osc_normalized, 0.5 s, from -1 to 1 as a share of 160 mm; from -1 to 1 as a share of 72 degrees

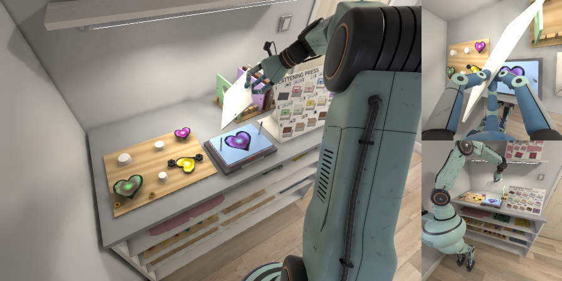R 553 -247 1172, 50 40 -77, -39 -68 -62, 0, tips 0 -10 146, 4 5 145, -6 5 144. Base. Head -27 46. Camera 42 174 1561, 62 -31 -72, -45 -89 0

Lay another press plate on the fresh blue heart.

[-0.200, 0.056, -0.312, 0.187, -0.187, -0.238, 0.62, 0.000, 0.000, 0.000, 0.000, 0.000, 0.000, 0.000, 0.000, 0.000, 0.000, 0.000, 0.000, 0.000, 0.000]
